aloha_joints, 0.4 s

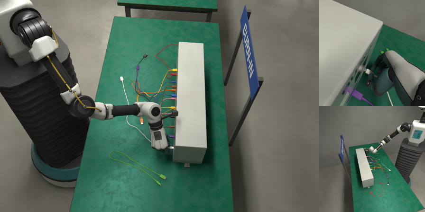R joints -4 43 66 4 -71 135, 281 -695 39, 30 -21 -93, -64 -77 -3, 2, tips 18 34 106, 18 56 108, 6 45 62, -10 43 55, -22 42 50. Torso joints 439. Base. Camera -206 -1154 1344, 38 43 -82, 77 -63 3
[-0.069, 0.759, 1.147, 0.068, -1.242, 2.355, 0.02, 0.018, 0.034, 0.106, 0.018, 0.056, 0.108, 0.006, 0.045, 0.062, -0.010, 0.043, 0.055, -0.022, 0.042, 0.050, 0.439, 0.000, 0.000, 0.000]

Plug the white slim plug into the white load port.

[-0.077, 0.761, 1.153, 0.071, -1.234, 2.361, 0.00, 0.018, 0.043, 0.099, 0.021, 0.043, 0.099, 0.007, 0.045, 0.063, -0.010, 0.043, 0.056, -0.022, 0.042, 0.050, 0.439, 0.000, 0.000, 0.000]
